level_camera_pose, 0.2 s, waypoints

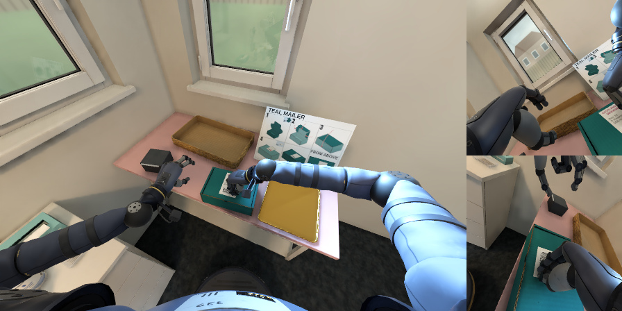R 7 604 328, -3 99 -10, -84 3 54, 0, tips 15 43 123, 21 54 125, 4 48 124, -13 51 121, -28 53 109. L -174 493 362, 28 70 65, -23 71 -67, 50, tips 15 -14 124, 24 -79 125, 6 -79 125, -10 -40 66, -21 -39 60. Base. Head 2 48. Camera 1461, 0 74 67, 100 0 0
R502651332497599490416503554000t500500500i500500500m500500500r500500500l500500500 L457623340528570565477571433050t500500500i500500500m500500500r500500500l500500500 B500500500 E500500

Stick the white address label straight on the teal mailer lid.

R500649332497599489416503554000t500503499i500499499m500501501r500501500l500501500 L457623340528570565477571433049 E501500
